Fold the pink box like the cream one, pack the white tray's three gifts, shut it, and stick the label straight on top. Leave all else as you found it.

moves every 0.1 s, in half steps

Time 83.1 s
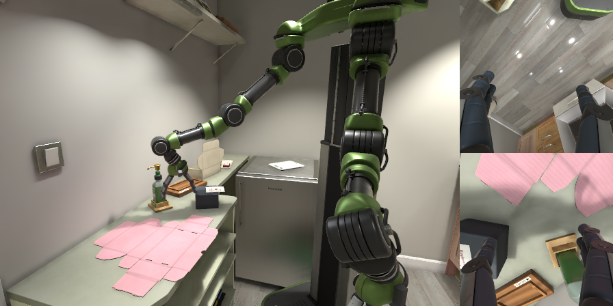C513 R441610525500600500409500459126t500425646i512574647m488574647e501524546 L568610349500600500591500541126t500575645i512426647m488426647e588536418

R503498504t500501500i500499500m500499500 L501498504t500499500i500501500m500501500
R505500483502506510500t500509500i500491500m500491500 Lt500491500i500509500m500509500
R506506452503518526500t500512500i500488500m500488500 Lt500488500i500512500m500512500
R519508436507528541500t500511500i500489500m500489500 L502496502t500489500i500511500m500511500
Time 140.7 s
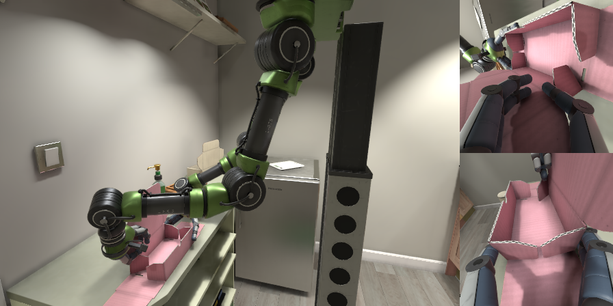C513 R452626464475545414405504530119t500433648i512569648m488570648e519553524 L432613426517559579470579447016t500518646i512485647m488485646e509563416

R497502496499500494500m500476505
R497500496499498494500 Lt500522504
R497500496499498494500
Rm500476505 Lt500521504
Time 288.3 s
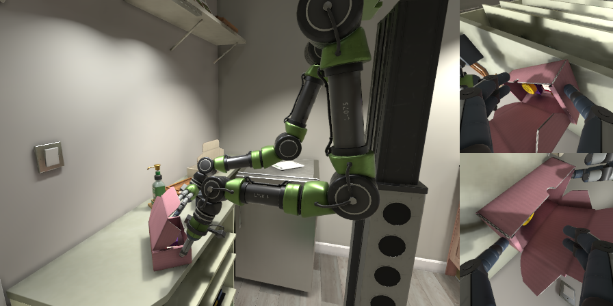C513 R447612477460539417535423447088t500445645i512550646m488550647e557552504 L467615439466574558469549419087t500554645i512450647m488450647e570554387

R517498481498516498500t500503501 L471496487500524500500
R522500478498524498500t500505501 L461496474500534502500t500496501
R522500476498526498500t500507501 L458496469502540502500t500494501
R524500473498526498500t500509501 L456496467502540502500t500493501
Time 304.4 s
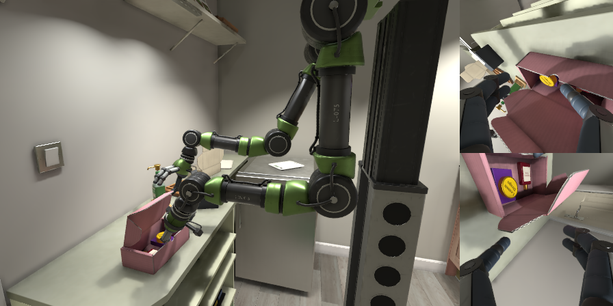C513 R434590485448555434484419444085t500448645i512550647m488550647e547548504 L456609444480566572442551437080t500547645i512450647m488450646e561555392

L507526503
Lt500506500
Lt500508500
Lt500510500
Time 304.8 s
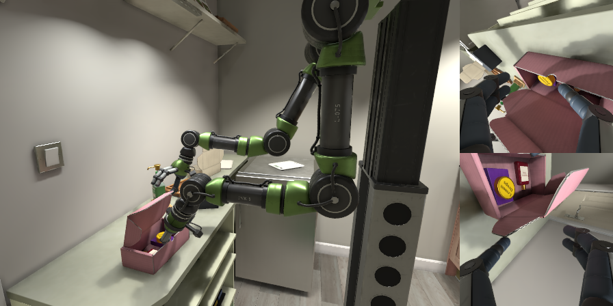C513 R434591483448555435483419444085t500448645i512550647m488550647e545547503 L456609444479567571441549436078t500545645i512450647m488450646e561555392

R500500500 Lt500512500
Lt500513500
Lt500514500
Lt500515500
L509520505t500516500
Lt500517500
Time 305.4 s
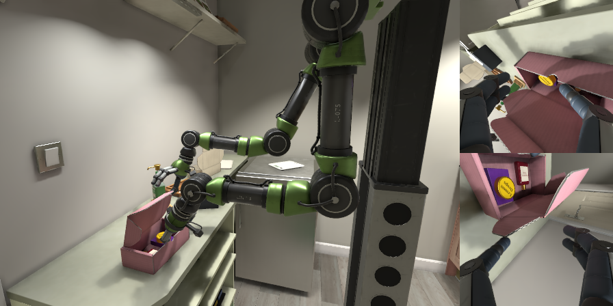C513 R434591483448555435483418444085t500448645i512550647m488550647e545547503 L456609444478567571441549436080t500547645i512450647m488450646e561555392

Lt500517499
R508504499496506499500 Lt500518499
R521508494487516496500 L509524503t500518499
R533516490479528494500 Lt500519498
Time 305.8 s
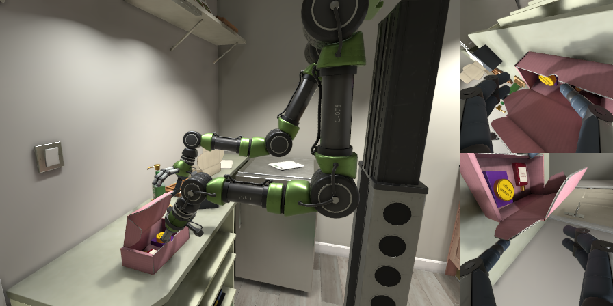C513 R436591483445553435480417449085t500448645i512550647m488550647e547548503 L456609444478567571441549436081t500548646i512450647m488450646e561555392

R538522485474536490500 Lt500519498
R529524481478538481500 L509526503t500520498
R515520471491536469500
R497514462505530457500 L508526501t500520497
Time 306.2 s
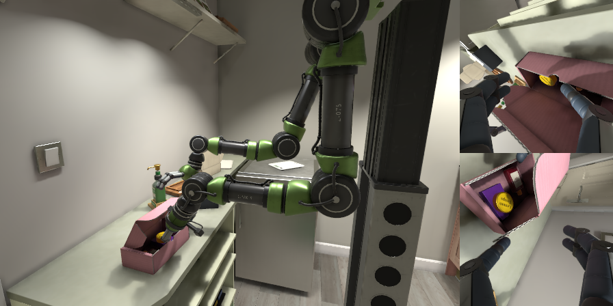C513 R440595480438554443460416464084t500449645i512550647m488550647e554550502 L457609445478567571441549436082t500549646i512450647m488450646e561555392

R486512454517524446500 Lt500520497
R478510445523514447500 Lt500521497
R475504439527502459500t500500501
R471498440528492473500
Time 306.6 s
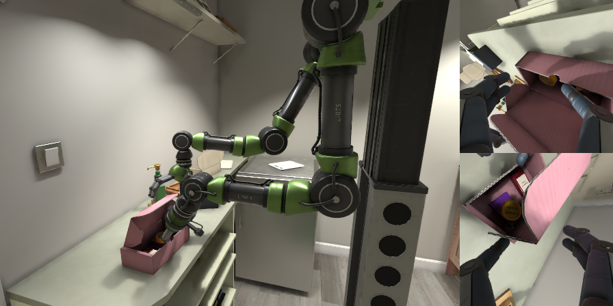C513 R437597472452576456437435457086t500447645i512550647m488550647e540545497 L457609445478567571441548436083t500550646i512450647m488450646e561555392

R470496442527486483500t500502501
R467496449527482491500
R463496454528478499500t500504500 Lt500521496
R467496463523480502500t500505500
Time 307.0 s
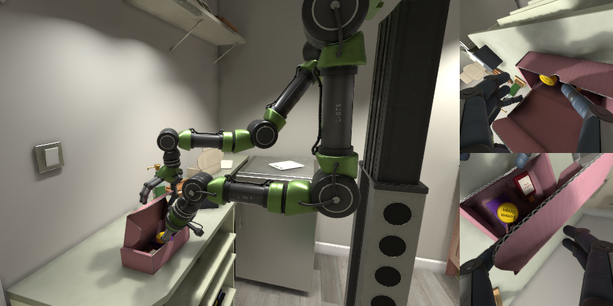C513 R432596465460585465439447441086t500446646i512550647m488550647e529537490 L457609445478567571440549436083t500550646i512450647m488450646e561555392

R477498476514486502500
Rt500505500 Lt500521496
R493498495t500504500i500497500m500498500
Rt500506500i500495500m500495500 Lt500522496
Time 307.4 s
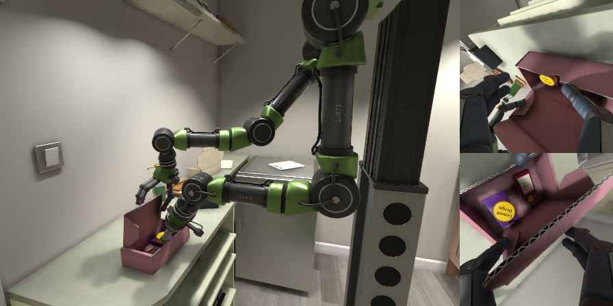C513 R431596463461586467442449436084t500448645i512550646m488549647e526534488 L457609445478567571440549436083t500550645i512450647m488450646e561555392

Rm500496500 Lt500522497
Rm500497500 Lt500522497
Rt500503500m500499500
Rt500502500i500499500m500501500 Lt500522497
Rt500501500
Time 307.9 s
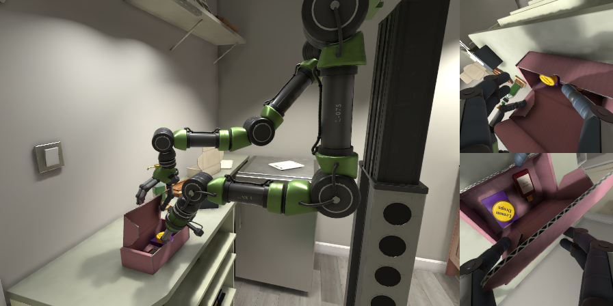C513 R430596462461586467442449436080t500449645i512548646m488546647e526534488 L457609445478567571440549436084t500551645i512450647m488450646e561555392

R498500498500498502500 Lt500523496
R493498495502498502500m500501500
R493500495499498504500t500501500
R501506508489502508500m500501500
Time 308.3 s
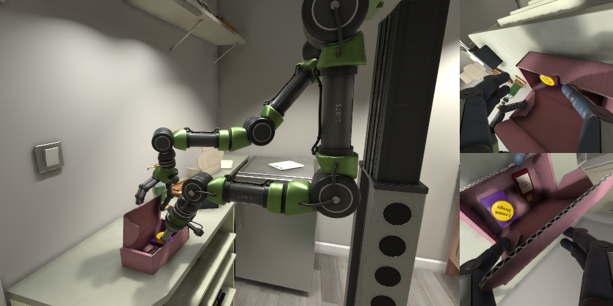C513 R430596462460586467443449436082t500448645i512547646m488547647e525534487 L457609445478567571440549436084t500551646i512450647m488450646e561555392

R514514522478506514500i500501500
R524518530473506517500
R528518530475500521500
R528516519481492522500 Lt500523496
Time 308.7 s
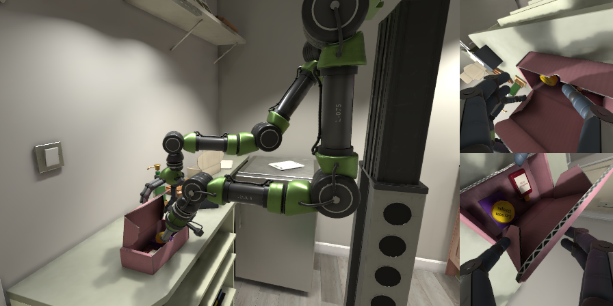C513 R433598466452577457447436445082t500449645i512549646m488547647e535541493 L456608445478567571440549436084t500551645i512450647m488450646e561555392

R528518507490484522500
R526518495501476516500
R525518490512474510500
R525518492517474503500
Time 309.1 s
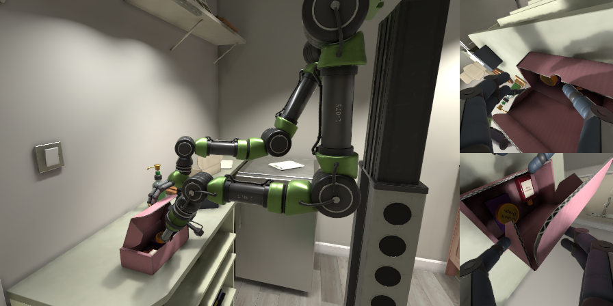C513 R438600466450571450460430441082t500449645i512549646m488547647e543546495 L457608445478567571440548436085t500552646i512450647m488450646e561555392

R525518502516480497500 Lt500521496
R525516518510488490500
R526516530502498486500i500499500m500502500
R524518534485510486500i500499500
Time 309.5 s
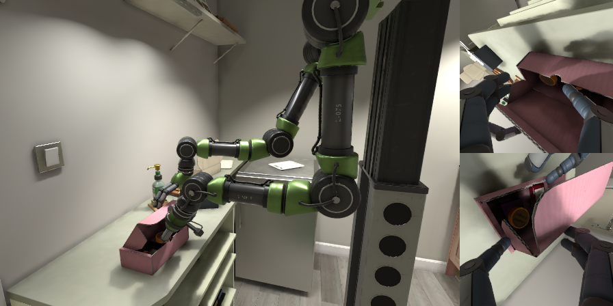C513 R442603468457576451463436433082t500449645i512551646m488548647e545547495 L456608445478567571440548436085t500552646i512450647m488450646e561555392

R524526532468520491500t500499500i500499500m500502500 Lt500520496
R523530526455530498500
R520530521451532500500m500501500
R514520512464524502500i500497501 Lt500520497
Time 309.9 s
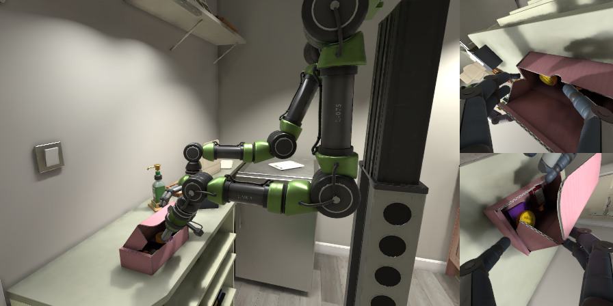C513 R446607473452565442453424455085t500449645i512553646m488549647e550549499 L456608445478567571440548436086t500553645i512450647m488450646e561555392

Ri500496501 Lt500519497
Ri500495501
Lt500518497
Ri500494500
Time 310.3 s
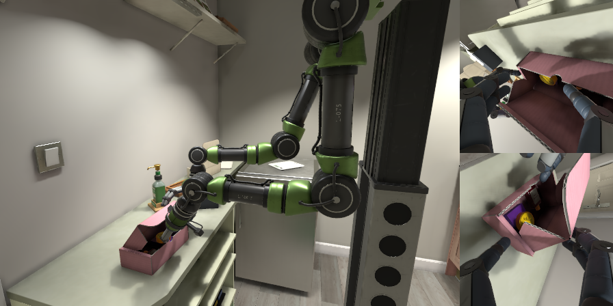C513 R447608473448560439451421464085t500449645i512552647m488550647e553550501 L456608445478567571440548436086t500553645i512450647m488450646e561555392

R498502500 Lt500517497
Ri500494500 L510512496
R498502498i500494500 L513486492
R497502496 L505470473506506487500t500516498
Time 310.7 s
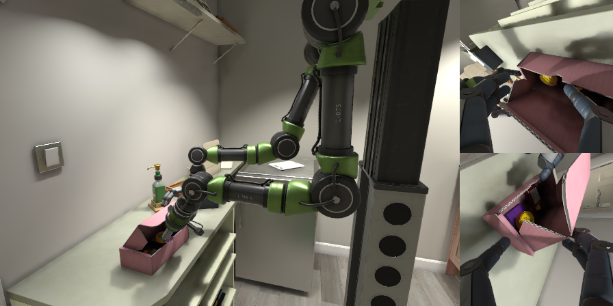C513 R447608474448560439451421464084t500449645i512550647m488550647e553550501 L457608444479567571441549436089t500556645i512450647m488450646e562555392

R497500494 L493462448508510486500t500513498
R501500494500502500500 L481460426512516486500t500499500
R501498494 L479466414511518484500t500487502
L474470411511520484500t500485502
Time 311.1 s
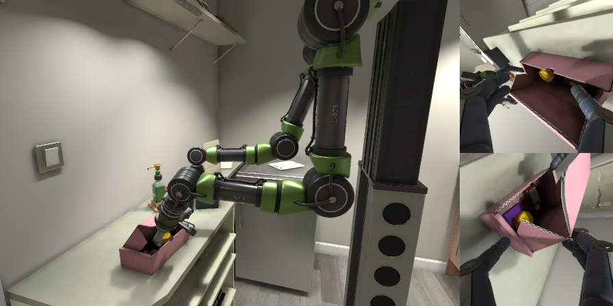C513 R446608473447560440451421464083t500449645i512548646m488550647e553550500 L455602434490565576441557443096t500563644i512450647m488450646e557556394

Ri500498501 L470474412511520484500t500488501
Ri500499501 L455486427510518476500
R502502500 L440498446506516462500
Ri500499500 L438514470501514459500
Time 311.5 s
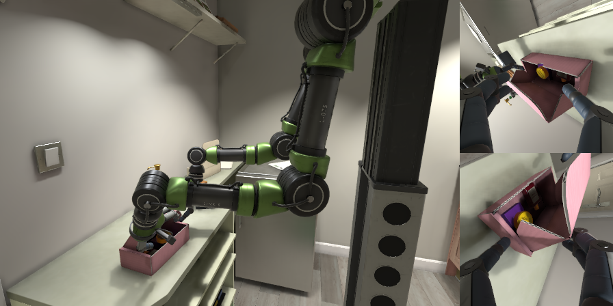C513 R446608472447560440451421465083t500449645i512548647m488550647e553550500 L448599421507560580444569454085t500552645i512450647m488450646e540555393

Ri500500499 L449528487496512466500
L469542499494512479500
Ri500501500 L487550504492512491500
L497540505
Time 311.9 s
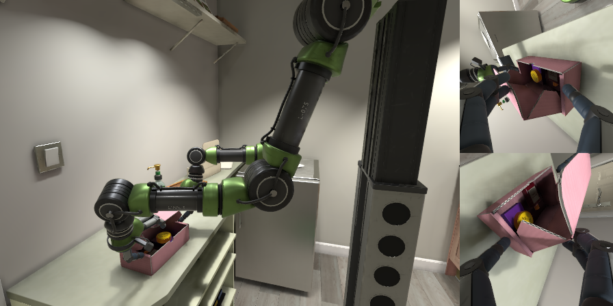C513 R446609472447560440450421464083t500449645i512549646m488550647e553550500 L441605420523559578452576456085t500551645i512450647m488448646e523551392

L503524504
L503510504496502503500m500502501
hold
hold
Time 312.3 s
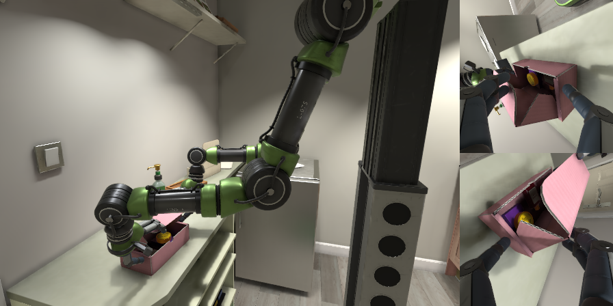C513 R446608472447560440451421464084t500449645i512550647m488550647e553550500 L441608420524560576451575456085t500551645i512450647m488448646e522550392

Lm500503501
hold
hold
R503498504 Lm500503500
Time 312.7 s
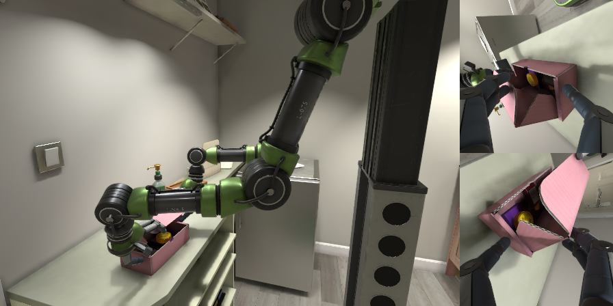C513 R446608472447560440451421464084t500449645i512550647m488550647e553550500 L441608420524561576450575456085t500551645i512450647m488449647e522550392

hold
Lm500503500
R502500502
hold
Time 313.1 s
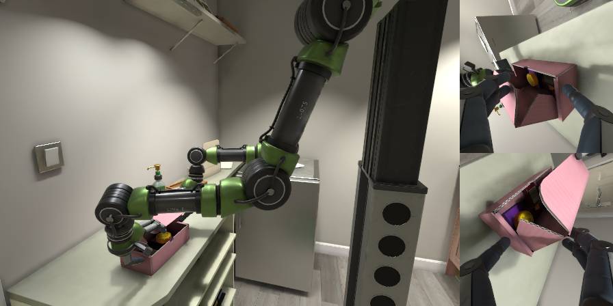C513 R446608473447560440451421464084t500449645i512550647m488550647e553550500 L441608420524561576450575456085t500551645i512450647m488450647e522550392

hold
R507500493500500502500 L506502509496498503500
R509502484501500504500 L509506519491498508500
R511502480501500506500 L513508526486496511500
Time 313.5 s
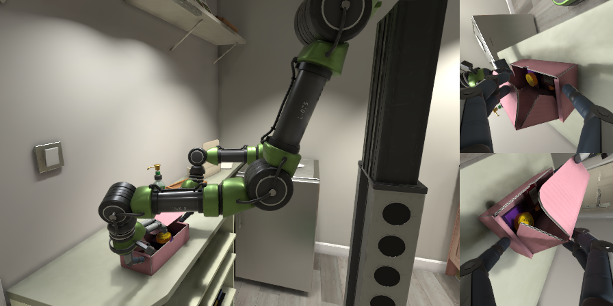C513 R447609471447560440451420464084t500449645i512550647m488550647e554551500 L442609421522563574449572454084t500551645i512450647m488450647e524551393

R509500482 L513508528482492511500
R508500486 L508508525478488512500
L506508523473484511500
R505502493500498500500t500501501 L504508522471482509500
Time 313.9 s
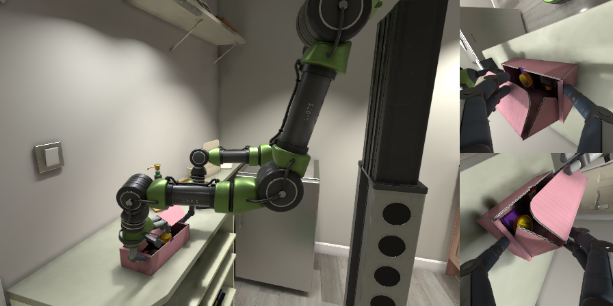C513 R448609470446559441453420463085t500447645i512550647m488550647e555551499 L443610425512574566448562441086t500553645i512450647m488450646e530553395

R503502493500498500500t500502501 L501508520470480505500t500498501
R503502491502496500500 L501508518472480503500
R502502489506494499500 L501510518474482503500t500497501
R501504484518488497500t500502501 L503514518473488511500t500496501
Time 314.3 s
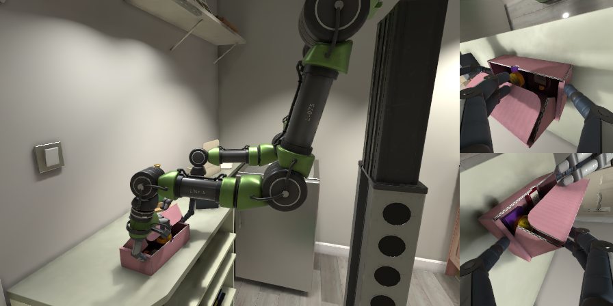C513 R448609469447561441454421459085t500448645i512550647m488550647e555551499 L442612427503584554454549426087t500554645i512450647m488450646e534554397

R502506479526482495500 L507514515473496517500m500501501
R503504481524484496500t500502501 L506512511480502514500t500495501
L505508507489502508500
R503504491t500503500 Lt500494501
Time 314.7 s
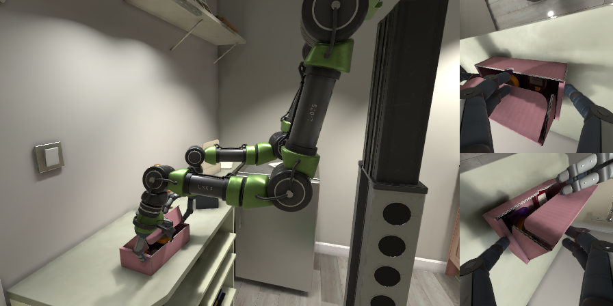C513 R448609467453570446456428446085t500447646i512551647m488550647e552550497 L443613427497590544450536421086t500553646i512450647m488451647e538554398

Rt500504500
Lt500494501
Ri500499500 Lt500493500m500499499
R503504491504496499500 L503506506496500503500
R503506485518490499500t500504500 L505508507490502510500
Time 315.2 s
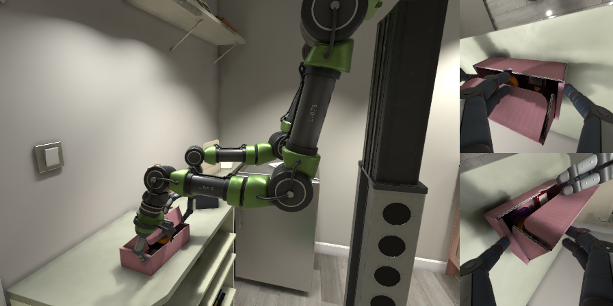C513 R448610467454571446456429444085t500448645i512551646m488550647e552550497 L443614427495590542449534421085t500552645i512450647m488450646e538554398

R504508479530484497500 L510510508487506517500t500493500
R504510477536482496500i500498500 L511510506489510518500
R507516481535484494500 L512506498497516517500
R512524488533486494500 L512502486505524515500t500492501m500499501
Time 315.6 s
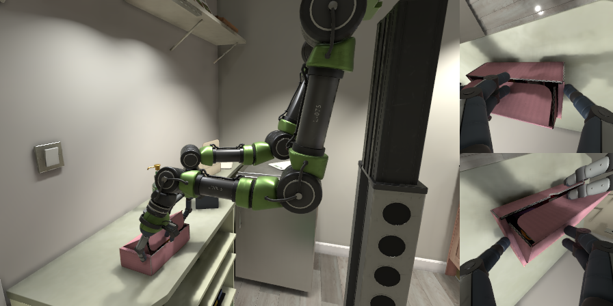C513 R448611465460582458460443428084t500449645i512551646m488550647e548548493 L444615427488592537441524423086t500552645i512450647m488450646e544555397

R517532495530488495500 L512498476510526512500m500499501
R518538499524492496500i500497501 L511494470514526510500
R514536502518494497500 L509492470512522508500m500501500
R511534502514496498500t500500501 L506490475507518507500t500499500
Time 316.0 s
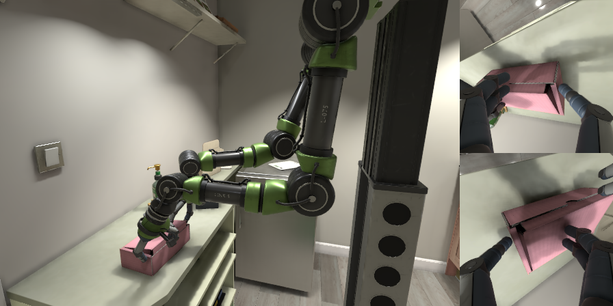C513 R451617465464587467463454419082t500452646i512552646m488550647e547547491 L445614423489589545429525434079t500545646i512450647m488449647e549556395

R509526503510498498500t500498500i500495501 L503492483505512505500t500504500
Rt500497500 Lt500506500
Ri500494501
hold
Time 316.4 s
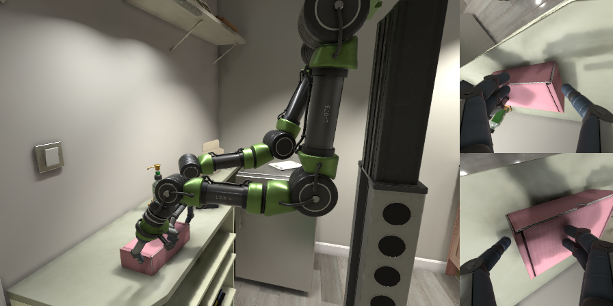C513 R451620465465589469463457418085t500449646i512552647m488550647e546547490 L445613421490588547426525438084t500551646i512450647m488450647e550556395

Ri500494500
Ri500493500 L502498500
R502496502 L502494500
R507470507i500493500 L495468495501496494500
R513440516500502500500 L479442496503492485500
R526420544493508495500i500499500 L440432517510476462500
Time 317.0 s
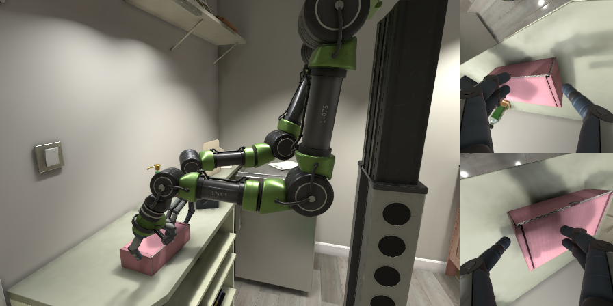C513 R452614467465589470462457418081t500449646i512546647m488550647e548548491 L443608420493588548429529436084t500551646i512450647m488450647e548556395

R542422576486516488500t500503500i500496500m500497500 L408440543516464438500t500498500i500502500m500503500
R558446608476524482500t500511500i500489500m500489500 L396452555514458430500t500490500i500511500m500511500
R569474628470528479500t500511500i500488500m500488500 L408464553509464437500t500490500m500512500
R579492638466528482500t500511500i500488500m500488500 L443476536503476459500t500490500i500511500m500512500
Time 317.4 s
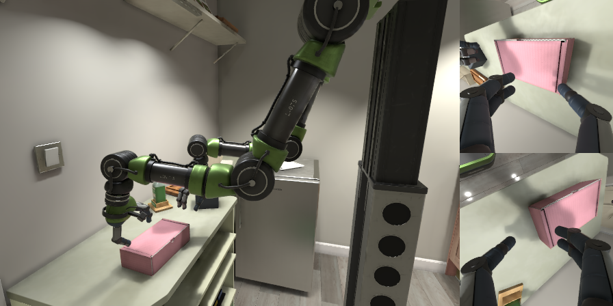C513 R462606484469587462447451431062t500458646i512536647m488540647e555551498 L427601429513582555461555426066t500542646i512459647m488460647e516548399

R588496641465526486500t500512500i500488500m500488500 L477486518t500489500i500512500m500512500
R592492640466524494500t500512500i500488500m500488500 Lt500488500i500512500m500512500
R592490640468524502500t500512500i500495500m500488500 Lt500488500i500513500m500512500
R588488641470524511500t500506500i500495500m500494500 Lt500487499i500513499m500513499
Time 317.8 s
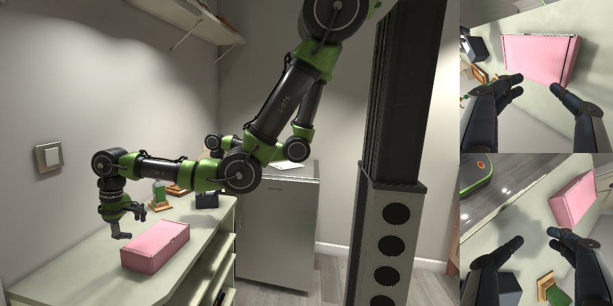C513 R477604508465579450437440450036t500472646i512525647m488526647e567554504 L426599430516582555466557425039t500529646i512473647m488474647e509544401

R582488642471524519500t500506500m500494500 Lt500486499i500513499m500513499
R576486645473526529500t500505498i500495499m500496499 Lt500495499i500503499m500503499
R572488646474528539500t500503500i500499500m500497500 Lt500489496i500509497m500508497
R569490648478530551500t500501500 Lt500496500i500504500m500504500
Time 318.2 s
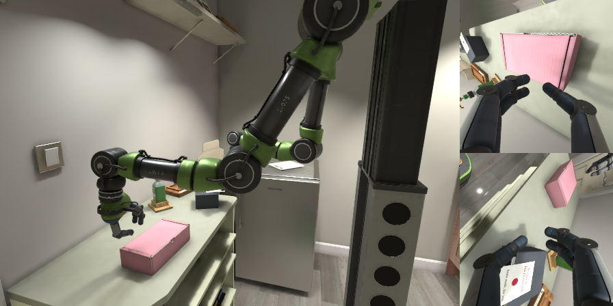C513 R489602533444562444444423471028t500477645i512522646m488522647e578555505 L425600430516582555466557425016t500516644i512483645m488483645e509544401

R564496647484532558500 Lt500491498i500507499m500506499
R554502633490532559500 Lt500502502i500499502m500498502
R540508611495530554500 Lt500497500i500502500m500502500
R523508573498520537500 Lt500490496i500509497m500509497
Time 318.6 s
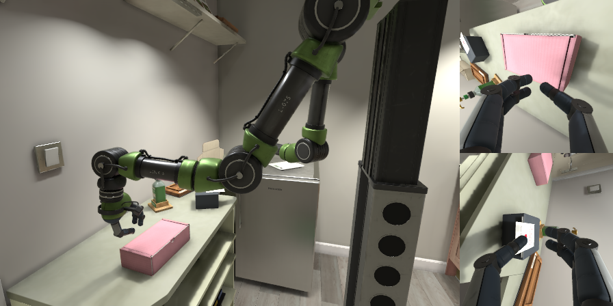C513 R497602554419535453469406485028t500477645i512522647m488522647e582556505 L426599430516582555466557425011t500513644i512486646m488486646e509544401

R511504539 Lt500502501i500500501m500500501
Li500497501
hold
R502498498500502500500
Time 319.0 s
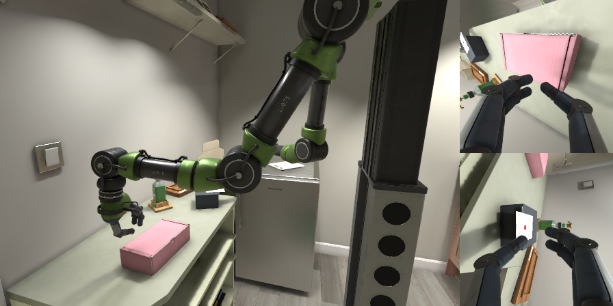C513 R498602558416531455473405485028t500477645i512522647m488522647e582555505 L426600430516582555466557425013t500516645i512485646m488485647e509544401

hold
hold
hold
hold
R499500496 L500500498
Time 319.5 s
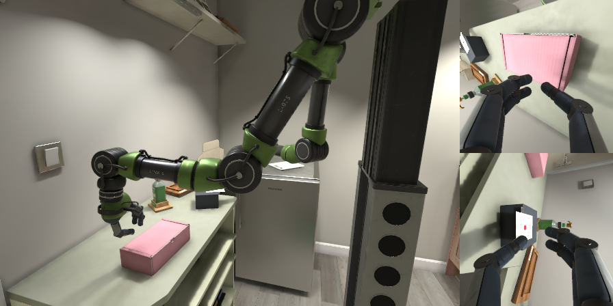C513 R498602558416531456473405486028t500477645i512522647m488522647e582556505 L426600430516582555466557425014t500516646i512485646m488485647e509544401

hold
hold
R502498498
hold
hold
